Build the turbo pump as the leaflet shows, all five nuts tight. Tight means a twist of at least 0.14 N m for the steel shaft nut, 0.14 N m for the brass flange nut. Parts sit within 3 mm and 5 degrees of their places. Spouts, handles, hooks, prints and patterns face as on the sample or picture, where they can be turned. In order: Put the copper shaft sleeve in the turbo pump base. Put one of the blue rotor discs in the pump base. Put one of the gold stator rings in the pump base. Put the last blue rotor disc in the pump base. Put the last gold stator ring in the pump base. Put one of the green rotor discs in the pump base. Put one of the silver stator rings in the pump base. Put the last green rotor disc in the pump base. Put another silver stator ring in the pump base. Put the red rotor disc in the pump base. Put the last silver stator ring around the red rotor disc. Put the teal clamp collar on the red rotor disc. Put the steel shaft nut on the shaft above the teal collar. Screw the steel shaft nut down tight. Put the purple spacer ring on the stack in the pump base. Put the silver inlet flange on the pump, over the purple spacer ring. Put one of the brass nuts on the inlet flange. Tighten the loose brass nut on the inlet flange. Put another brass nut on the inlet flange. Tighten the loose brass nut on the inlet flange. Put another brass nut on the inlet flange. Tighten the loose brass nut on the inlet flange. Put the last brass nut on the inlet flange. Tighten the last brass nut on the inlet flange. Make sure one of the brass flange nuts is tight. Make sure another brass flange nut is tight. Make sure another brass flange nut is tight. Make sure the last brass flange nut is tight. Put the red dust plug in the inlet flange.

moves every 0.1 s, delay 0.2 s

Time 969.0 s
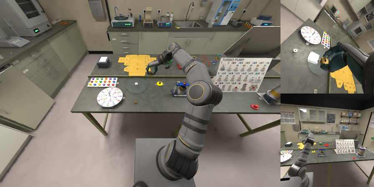C550 R522606391496600502406495534020t512523604i521556605m505556605e556564307 E500550

B498438500
B498442500
B498447500
B499452501
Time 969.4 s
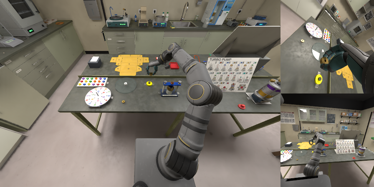C550 R522606391495600502406495534020t512523604i521556605m505556605e556564307 E500550

B499457501
B499462500
Rt502511498 B498468500
B499474500
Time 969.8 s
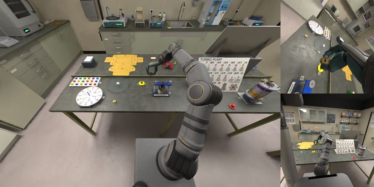C550 R522606391495600502406495534020t512523604i521556605m505556605e557564307 E500550

B499480500
Rt501510498 B500486500
Rt500508498i499497499m500495498 B500492500
Rt500506499m500496499 B500496500
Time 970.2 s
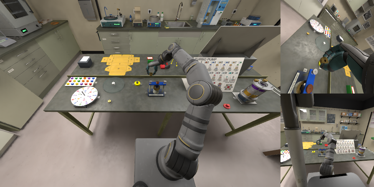C550 R522606391495600502406495534020t513523605i521556605m505556605e558564307 E500550

Rt500505499i499498500m500497499 B500495500
Rt500504499m500498499 B499490500
B499484500
B499478500
